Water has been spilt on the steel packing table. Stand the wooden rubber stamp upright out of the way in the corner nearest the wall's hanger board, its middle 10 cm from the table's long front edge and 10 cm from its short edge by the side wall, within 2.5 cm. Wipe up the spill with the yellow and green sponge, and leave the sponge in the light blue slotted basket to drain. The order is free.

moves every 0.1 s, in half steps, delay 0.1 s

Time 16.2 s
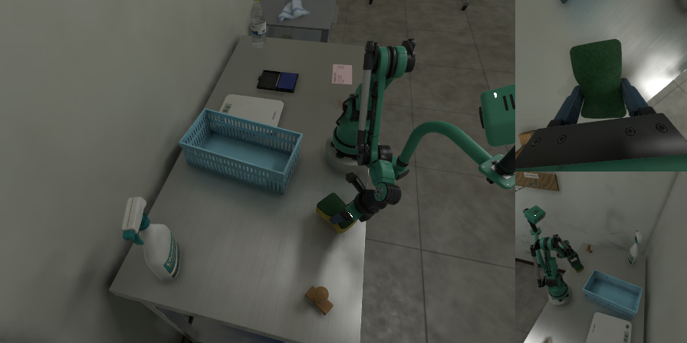C553 R541672353468591526577509563050

R452406544499518498500
R443416552500518496500
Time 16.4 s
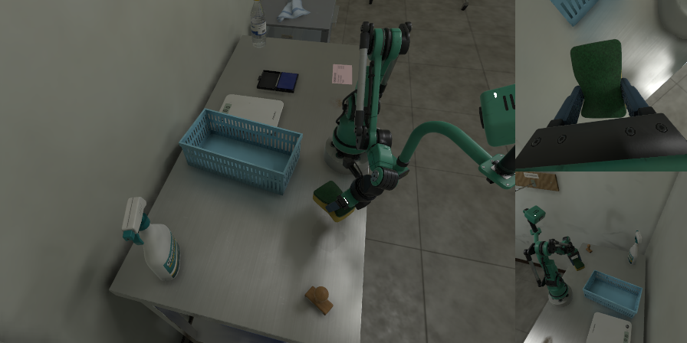C553 R538664356470591527580508560050

R437424558499516494500
R431432564497514495500
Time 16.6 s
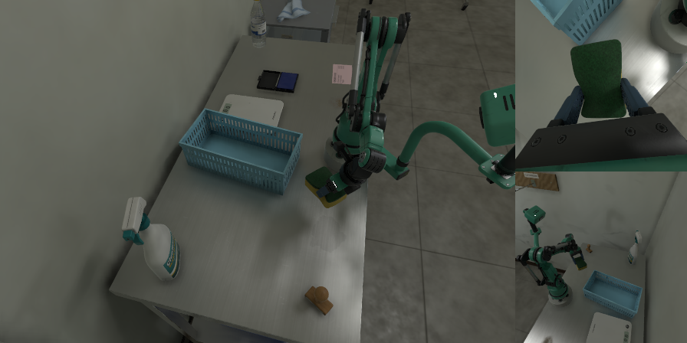C553 R530654363475592529584506553050

R426444567497512495500
R421456570495510496500
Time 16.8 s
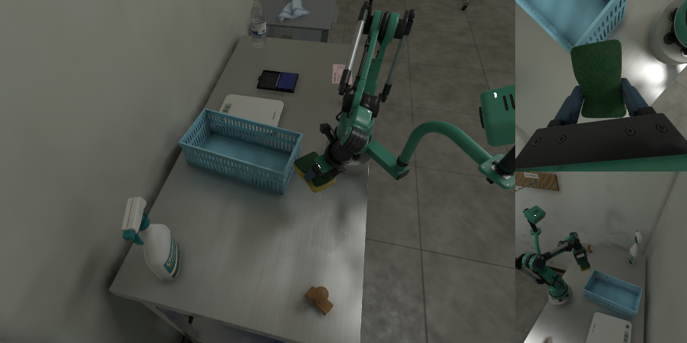C553 R523648369478593528587505550050

R416466573493506497500
R416478573494500499500
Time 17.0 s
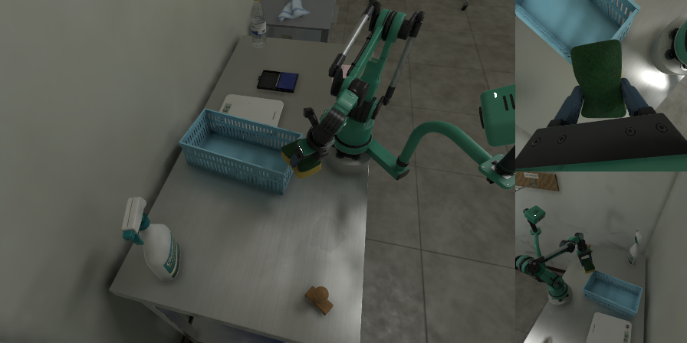C553 R514644377480594526588505548050

R413488575496496500500
R410498575497490502500
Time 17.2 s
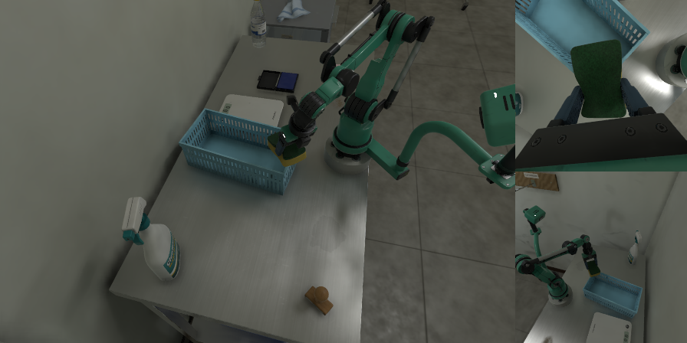C553 R505643385480595524587506549050

R411506574499484506500
R408512576503478508500
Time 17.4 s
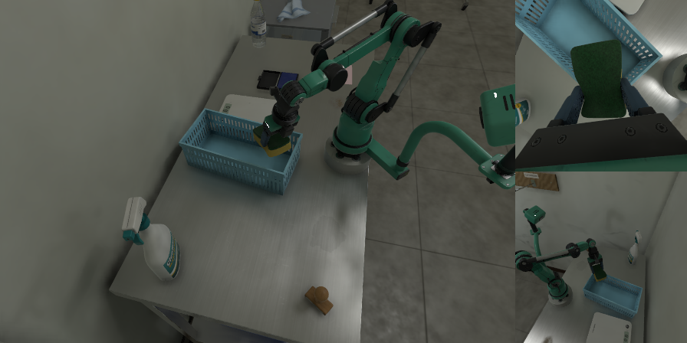C553 R498643390479595522585507552050

R408520576506472510500
R417536570509470511500
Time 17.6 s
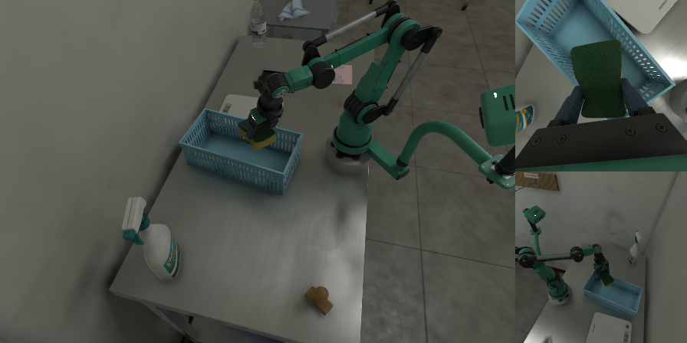C553 R489645398474594521580509559050

R424554563511472510500
R448580542509480506500
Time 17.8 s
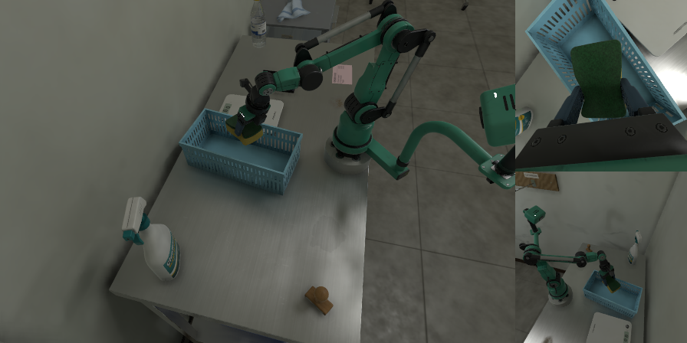C553 R478651407468592521572509569050

R471600522505488504500
R489602509
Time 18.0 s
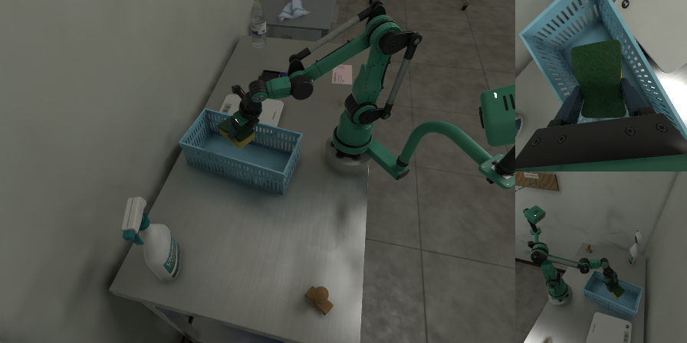C553 R475661409465591521568509573050

R499590503
R503578501
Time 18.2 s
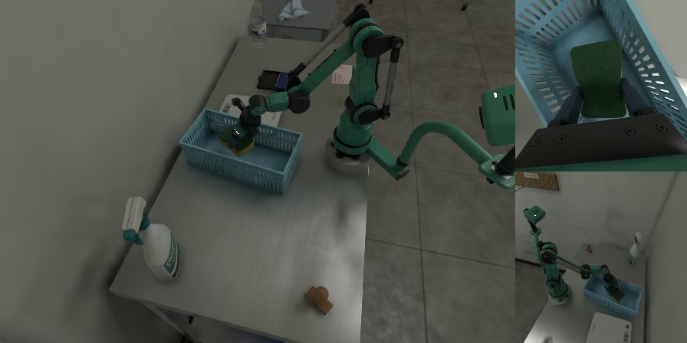C553 R475671410465591521568509573050

R502568499
R500550500
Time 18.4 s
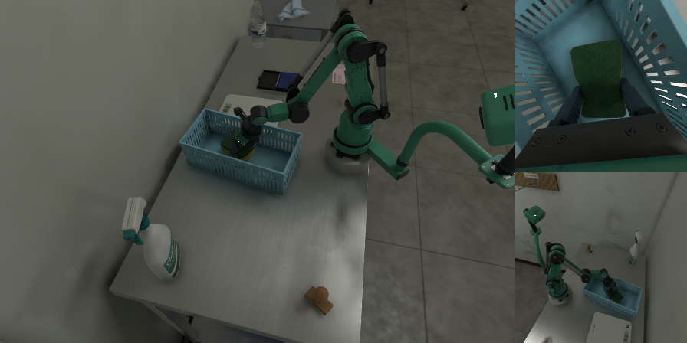C553 R475679410465591521568509573050

R500530500500500500526
R500514500
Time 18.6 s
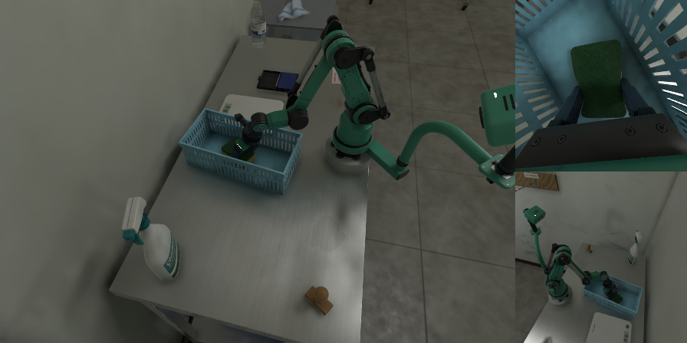C553 R475681410465591521568509573050

hold
hold
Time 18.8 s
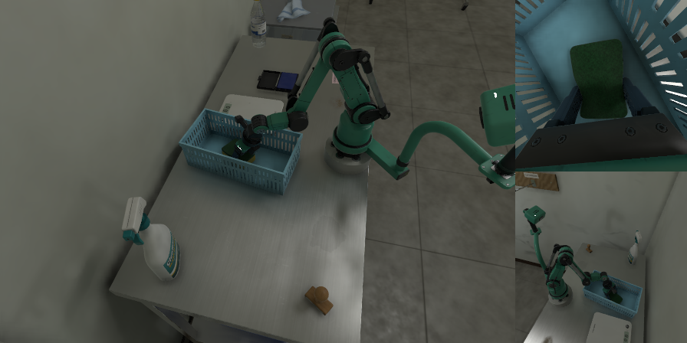C553 R475683410465591522568509573075

hold
hold
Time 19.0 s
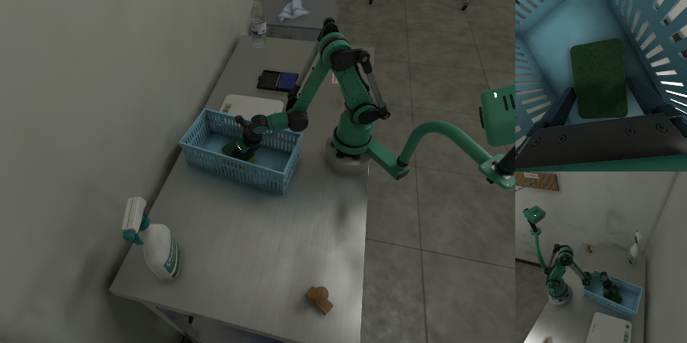C553 R475683410465591521568509573076

hold
hold
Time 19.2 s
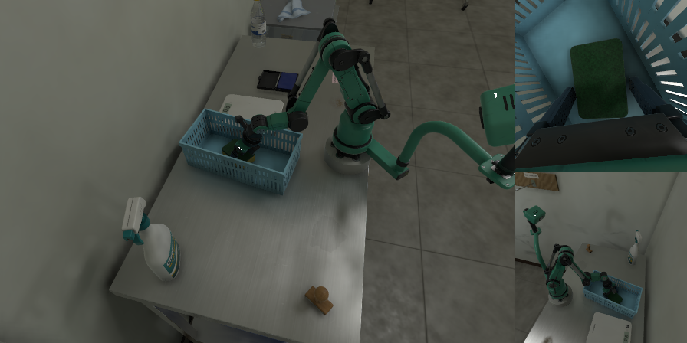C553 R475683410465591521568509573076

R500486500
R500470500
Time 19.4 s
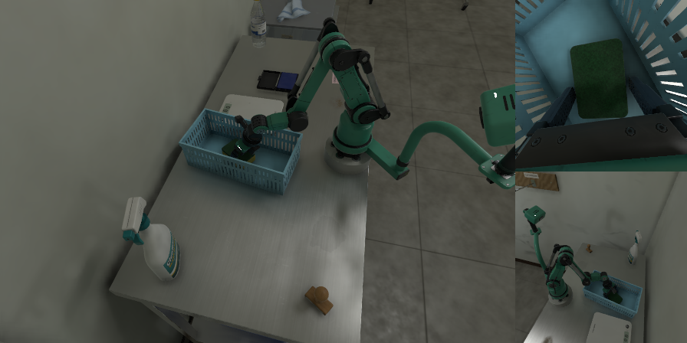C553 R475681410465591521568509573076

R500444500
R500422500
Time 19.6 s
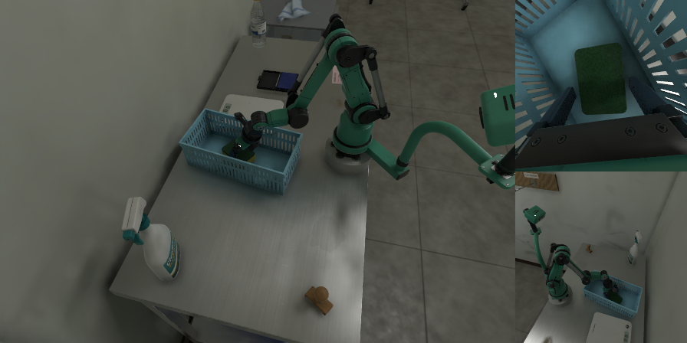C553 R475678410465591521568509573076

R500412500
R500408500
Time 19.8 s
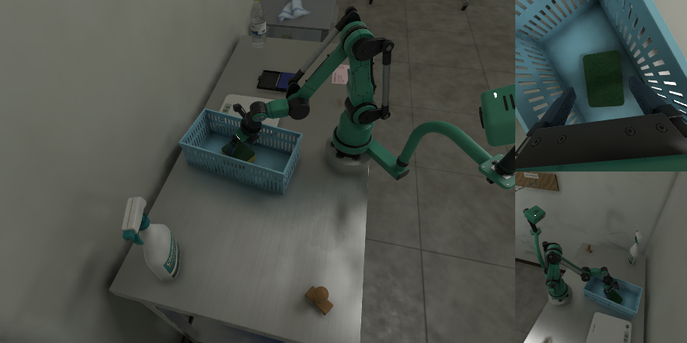C553 R475667410465591521568509573076

R500422500
R500438500
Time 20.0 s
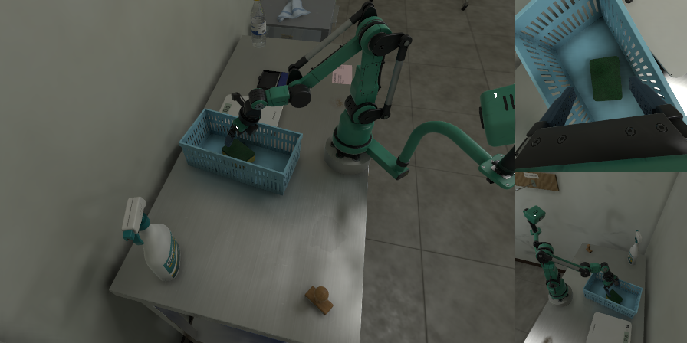C553 R475660410465591521568509573076

R500458500
R500474500
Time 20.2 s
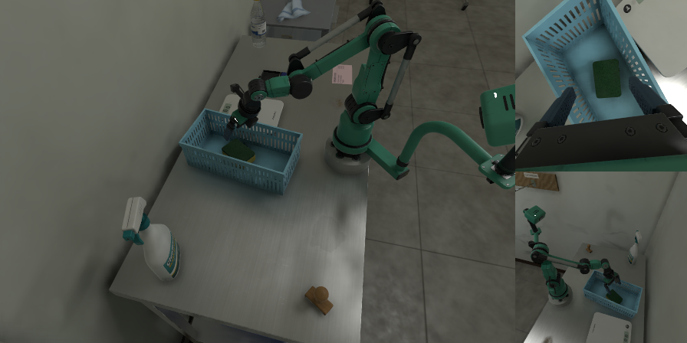C553 R475653410465591521568509573076

hold
R500496500
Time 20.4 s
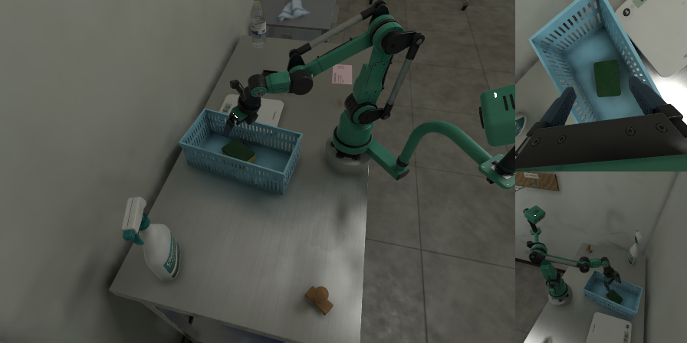C553 R475652410465591521568509573076

hold
hold
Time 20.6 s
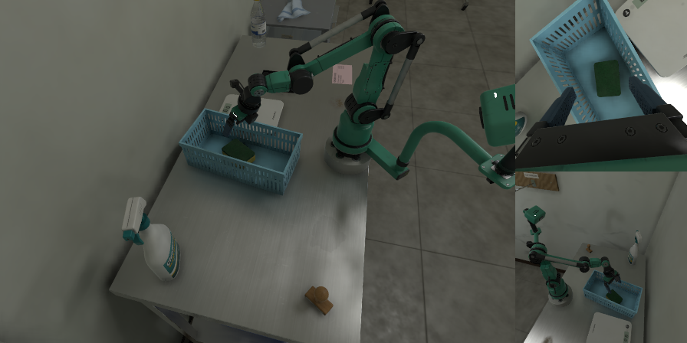C553 R475651410465591521568509573076

hold
hold
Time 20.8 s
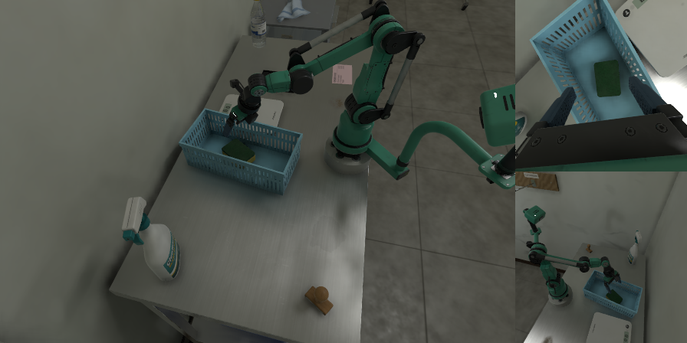C553 R475651410465591521568509573076

hold
hold
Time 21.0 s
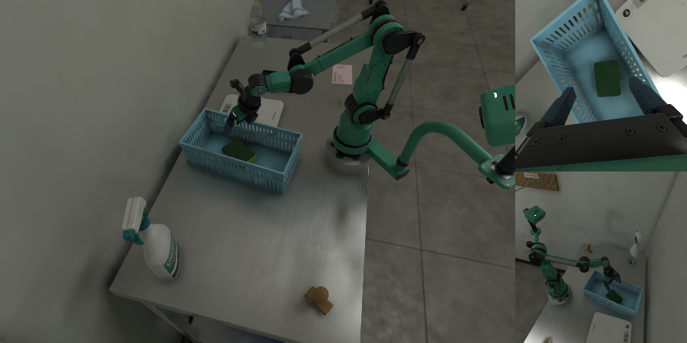C553 R475652410465591521568509573076

hold
hold
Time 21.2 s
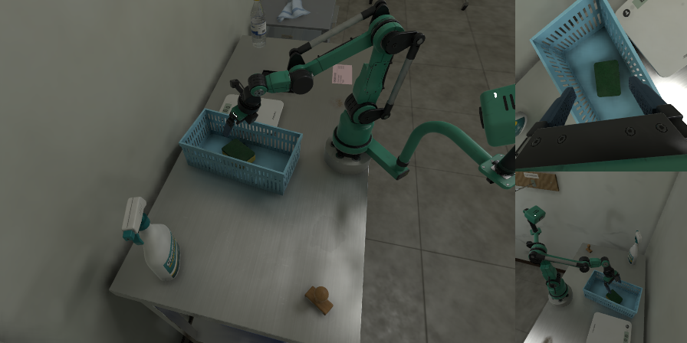C553 R475652410465591521568509573076

hold
hold
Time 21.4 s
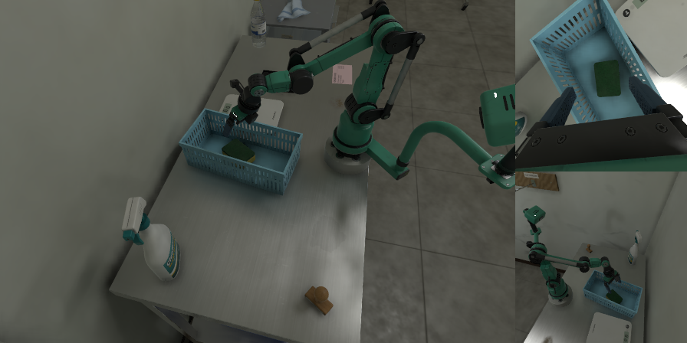C553 R475652410465591521568509573076

hold
hold
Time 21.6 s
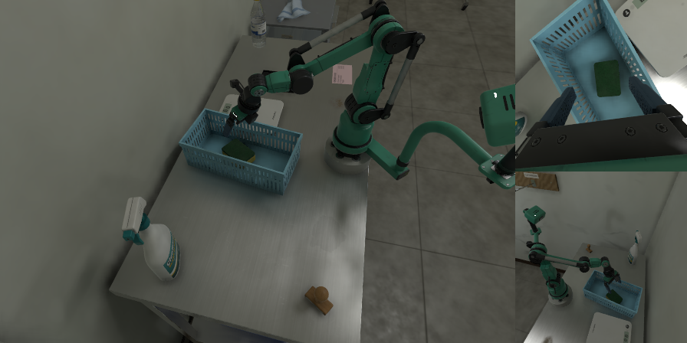C553 R475652410465591521568509573076

hold
hold
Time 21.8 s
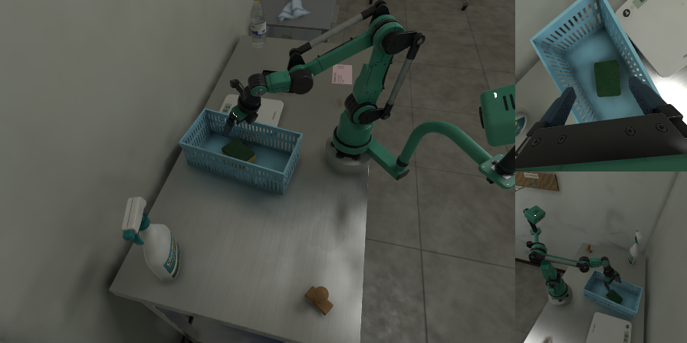C553 R475652410465591521568509573076

done
